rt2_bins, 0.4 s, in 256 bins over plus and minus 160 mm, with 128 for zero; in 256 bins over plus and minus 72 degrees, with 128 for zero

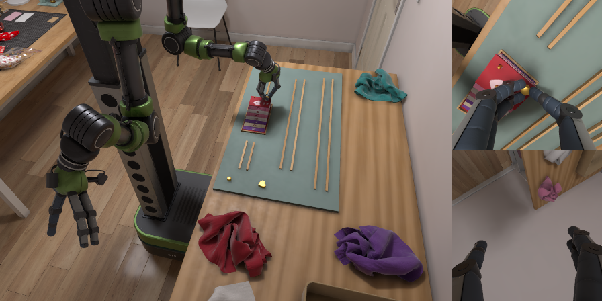R 119 -688 355, 16 -74 -65, 90 -16 41, 126, tips 0 -75 146, 12 74 147, -12 74 147. L 420 204 73, -2 0 -100, 80 60 -2, 5, tips 0 12 145, 12 -10 146, -12 -9 146. Base. Camera 547 -933 985, -19 64 -74, 97 24 -4

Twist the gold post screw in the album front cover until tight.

0 128 128 128 128 128 128 0 128 128 128 128 128 128 128 128 128 129 127 128 128 128 104 241 128 137 131 128 120 130 128 122 130 128 128 128
